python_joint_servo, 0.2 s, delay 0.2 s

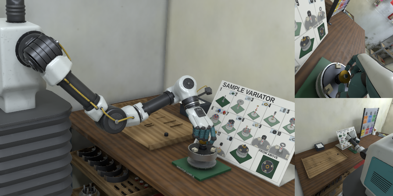R joints 37 12 71 -29 -103 79, 522 -436 101, 1 -2 -100, -6 -100 2, 22, tips 16 21 107, 17 72 108, 7 45 63, -10 42 56, -22 42 51. Torso joints 398. Base. Camera -520 -1460 761, 57 76 -32, 81 -59 4
arm.servo_j([0.641, 0.210, 1.237, -0.511, -1.791, 1.377])
arm.gripper.move(0.022)
arm.move_thumb(0.016, 0.021, 0.107)
arm.move_index(0.017, 0.072, 0.108)
arm.move_middle(0.007, 0.045, 0.063)
arm.move_ring(-0.010, 0.042, 0.056)
arm.move_little(-0.022, 0.042, 0.051)
torso.move(0.398)
base.move(0.000, 0.000, 0.000)

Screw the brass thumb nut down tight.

arm.servo_j([0.396, 0.388, 1.620, -0.078, -1.504, 0.732])
arm.gripper.move(0.025)
arm.move_thumb(0.016, 0.019, 0.107)
arm.move_index(0.016, 0.074, 0.107)
arm.move_middle(0.007, 0.043, 0.073)
arm.move_ring(-0.010, 0.041, 0.064)
arm.move_little(-0.021, 0.039, 0.058)
